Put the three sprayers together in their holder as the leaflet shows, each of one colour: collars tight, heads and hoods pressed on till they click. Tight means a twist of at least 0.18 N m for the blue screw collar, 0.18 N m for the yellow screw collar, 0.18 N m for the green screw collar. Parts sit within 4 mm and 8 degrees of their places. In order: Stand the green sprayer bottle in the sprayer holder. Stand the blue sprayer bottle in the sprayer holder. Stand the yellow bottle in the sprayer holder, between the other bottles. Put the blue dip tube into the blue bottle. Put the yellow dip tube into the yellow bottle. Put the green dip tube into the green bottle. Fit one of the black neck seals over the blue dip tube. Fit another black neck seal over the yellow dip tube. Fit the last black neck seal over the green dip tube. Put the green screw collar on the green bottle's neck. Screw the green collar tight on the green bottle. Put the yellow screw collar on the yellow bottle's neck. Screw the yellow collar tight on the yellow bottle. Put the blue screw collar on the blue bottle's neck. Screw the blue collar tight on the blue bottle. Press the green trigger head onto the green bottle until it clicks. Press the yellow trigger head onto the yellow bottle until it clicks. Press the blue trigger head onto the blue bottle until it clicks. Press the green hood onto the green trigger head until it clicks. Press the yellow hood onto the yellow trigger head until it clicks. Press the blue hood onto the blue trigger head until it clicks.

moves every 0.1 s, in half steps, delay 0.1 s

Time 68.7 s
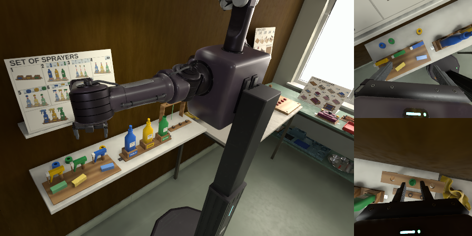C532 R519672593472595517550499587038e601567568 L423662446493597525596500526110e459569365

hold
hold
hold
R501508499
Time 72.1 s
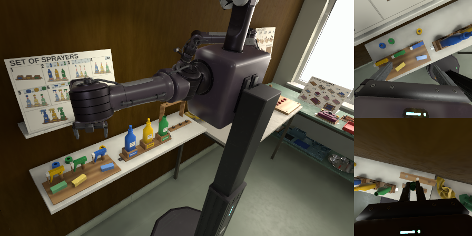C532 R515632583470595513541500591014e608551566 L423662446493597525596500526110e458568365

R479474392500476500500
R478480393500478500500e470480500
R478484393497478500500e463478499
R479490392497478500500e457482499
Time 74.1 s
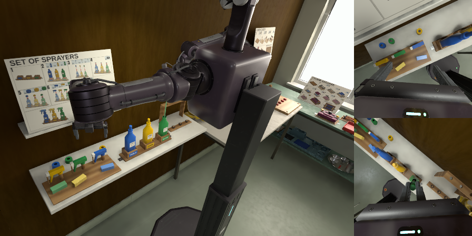C532 R503645530468595500501501600014e584554567 L423662446493597525596500526110e458568365

R504594498
R504588498
R506566500
R504540501
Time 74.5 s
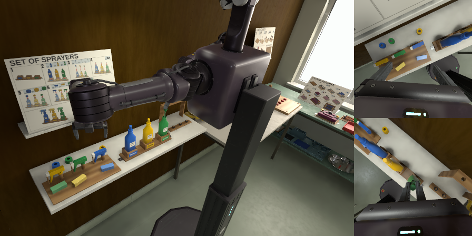C532 R503667530468595500501501600014e581564567 L423662446493597525596500526110e458568365

R503520500
R503508500
R503502500
hold
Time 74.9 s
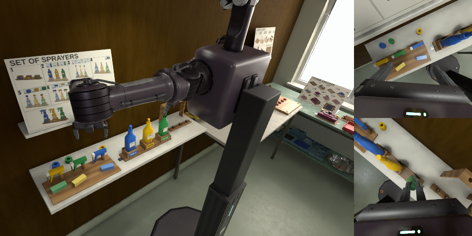C532 R503670530467595500501501600014e580566567 L423662446493596525596500526110e458568365

hold
R503502500
R503504500501500501500
R503506500
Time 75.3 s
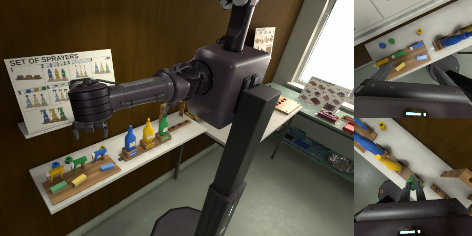C532 R503670530467594500501500600014e580567567 L423662446493597525596500526110e458568365

R503506500
R503508500
R504510498e490500499
R506512500
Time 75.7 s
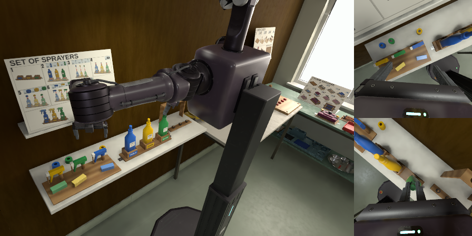C532 R503672530467594500501500600014e579568567 L423662446493597525596500526110e458569365

R503510500
R503510500
R503508500
hold
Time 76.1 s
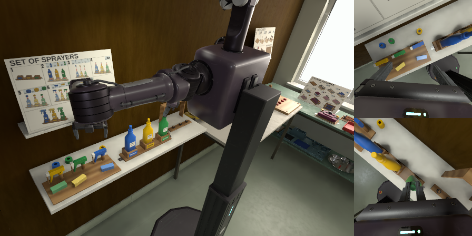C532 R503675530467594500501500600014e579569567 L423662446493597525596500526110e458569365

hold
hold
hold
R504502501
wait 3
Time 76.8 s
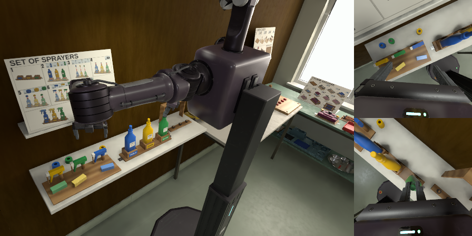C532 R503675530467594500501500600014e579569567 L423662446493597525596500526110e458569365

R503502500500500500516
hold
hold
hold
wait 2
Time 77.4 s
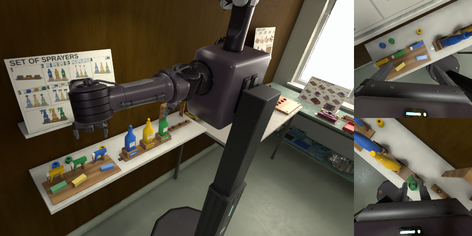C532 R503675530467594500501500600030e579569567 L423662446493597525596500526110e458569365

R503490500
R503476500
R514472499500498500500
R534478498500494497500
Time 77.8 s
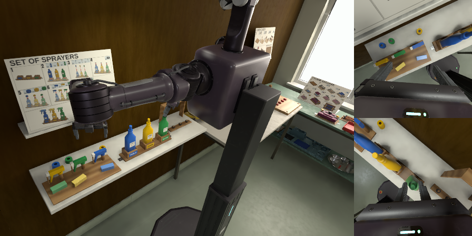C532 R505671530468595500500500600030e580567567 L423662446493597525596500526110e459569365

R554498509501490496500
R573526521500486494500
R574550535500484494512e564528507
R560564549500486494500e555542502 Le493496507
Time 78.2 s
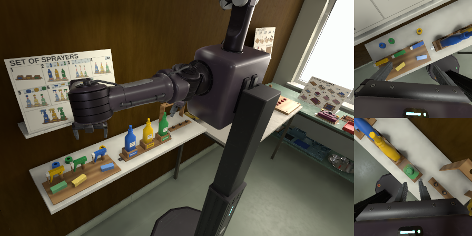C532 R517676534471596497491500600030e592569569 L423662446493596525596500526110e459570365

R545570560501488493500e537540498
R530572568501488493500e520540496
R520574573500488494500e501538496
R508570575501490496500e479528497
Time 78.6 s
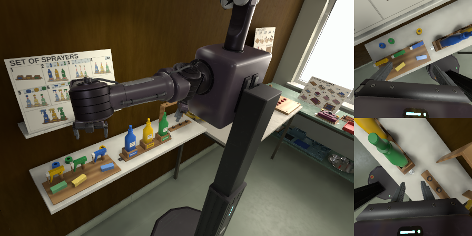C532 R525692549477597495481501598042e598578568 L423662446493597525596500526110e458568365

R499568572503490497500e462532495
R495568565501490496500e466546490
R494556548501494496500
R498542526501498499500
